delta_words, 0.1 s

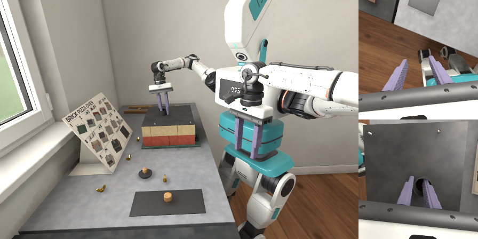R -96 379 1050, 11 97 -23, -99 13 10, 25. L 215 350 572, 0 100 0, -51 0 86, 59. Base. Camera 521, -1 37 93, 100 3 0

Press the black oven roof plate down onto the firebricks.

R left 4 down 2 away 2 tipaway 3 ccw 2 tipleft 2 close 9 L left 1 B500500500
